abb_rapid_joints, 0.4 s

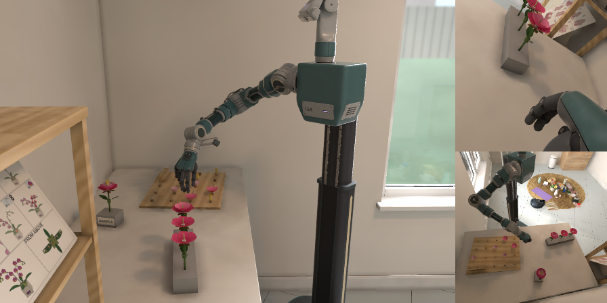R joints -28 65 7 105 78 -40 -26, 402 -376 124, 0 1 -100, 89 46 1, 57, tips 15 11 124, 24 83 125, 7 83 125, -10 40 66, -22 39 59. Torso joints 847. Base. Camera 1376 856 727, -67 -69 -28, -72 69 0
MoveAbsJ [-28.4,64.9,7.3,104.9,77.7,-39.8,-25.7], vmax, fine, tool0;
g_MoveTo 56.5;
Set_thumb [14.7,11.2,124.2];
Set_index [24.1,82.7,125.4];
Set_middle [6.7,82.7,125.3];
Set_ring [-9.8,39.9,65.8];
Set_little [-21.5,39.4,59.3];
Set_torso [847.0];
Set_base [0.0,0.0,0.0];

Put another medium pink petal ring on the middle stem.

MoveAbsJ [-36.9,60.1,17.2,93.0,99.1,-46.8,-63.7], vmax, fine, tool0;
g_MoveTo 56.6;
Set_thumb [14.8,11.0,124.2];
Set_index [24.1,82.9,125.4];
Set_middle [6.7,82.0,125.3];
Set_ring [-9.9,39.9,65.8];
Set_little [-21.4,39.5,59.5];
Set_torso [847.9];
